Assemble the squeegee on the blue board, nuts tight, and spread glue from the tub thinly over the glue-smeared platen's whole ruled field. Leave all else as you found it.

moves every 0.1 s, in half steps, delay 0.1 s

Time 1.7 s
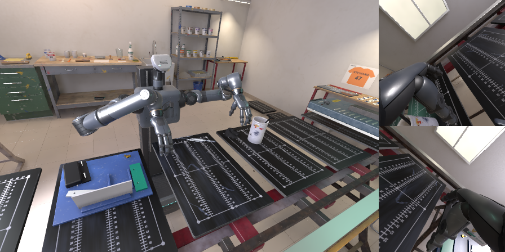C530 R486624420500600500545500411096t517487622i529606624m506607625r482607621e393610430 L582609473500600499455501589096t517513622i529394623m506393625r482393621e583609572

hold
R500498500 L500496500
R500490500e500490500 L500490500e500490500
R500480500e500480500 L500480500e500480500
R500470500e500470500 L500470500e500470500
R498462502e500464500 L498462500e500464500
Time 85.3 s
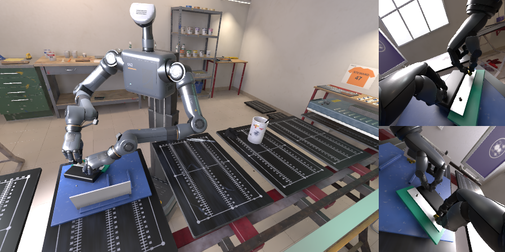C530 R386648411499600501514501401000t516538623i524555625m506555624r486543556e346604517 L406650396457590505574532560000t517459622i524447625m506451622r487458558e524613451

Rt500486500i501512500m500511500r500499505 Lr500501502
Rt500481500i502516500m500516500r500499505
Rt500486500i501514499m500515500r500499505 Lr500500501
Ri501509499r500499505 Lr500500501
Ri500504500r500499505
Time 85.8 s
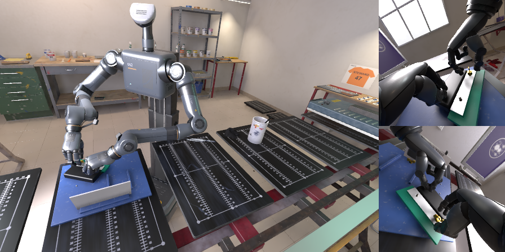C530 R386648411499600501514501401036t516520623i526573624m506573624r487541562e346604517 L406650396457590505574532560000t517459622i524447625m506451622r487459560e524613451

Li500502499
hold
Lt500499500
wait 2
R500502496 Lm500499502
R499502494
R499502494
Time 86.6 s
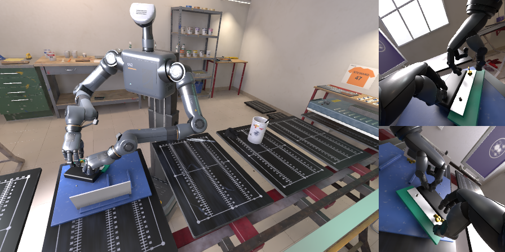C530 R386649411499600501514501401040t516518623i526575625m506575624r487541566e346604517 L406650396457590505574532560000t517459622i524448625m506451623r487459561e524613451

R501502492
R501502492
R505502491
R521502489
R532502484
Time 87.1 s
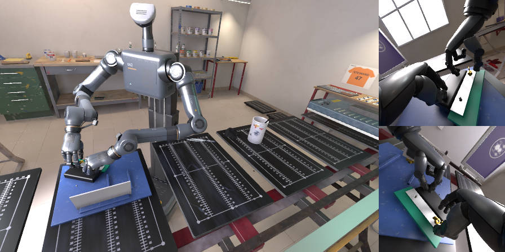C530 R387649409499600501514501401040t516518623i526575625m506575624r487541566e347605514 L406650396457590505574532560000t517459622i524448625m506451623r487459561e524613451

R527500473
R516500464
R497502460t501502500
R481502462t501504500
R467500476
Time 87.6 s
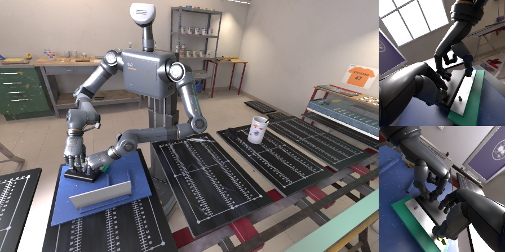C530 R391649402499600501514501401043t517516623i526575625m506575624r487541566e351605506 L406650396457590505574532560000t517459622i524448625m506451623r487459561e524613451

R459500491t499504500
R457502511t498503500
R465504526
R482504536
R501504540t497497500
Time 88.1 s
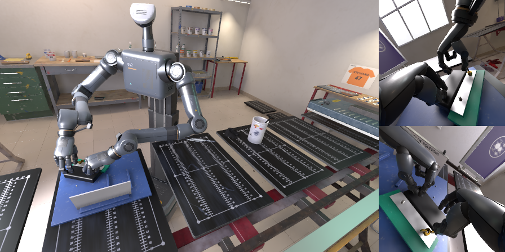C530 R383649403500600500514501401035t518523623i526575625m506575624r487541566e347603512 L406650396457590505574532560000t517459622i524448625m506451623r487459561e524613451

R520504534t498495501
R533504522t499493501
R541504503t501492501
R543502487 Li500502500
R533500470t504497500
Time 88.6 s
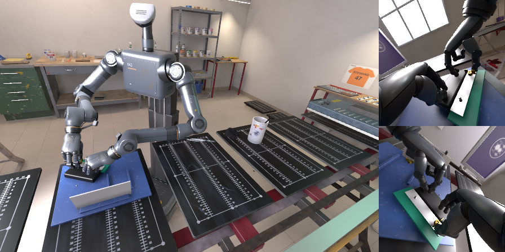C530 R389649409499600501514501401041t513517624i526575625m506575624r487541566e349606513 L406650396458590505574532560000t517459622i524448625m506451623r487459561e524613450

R517500460
R499500458t504503500 L502516500
R480500464t503506500 Li500502499
R465502478t501507500
R459502495t500508499 Li500502499
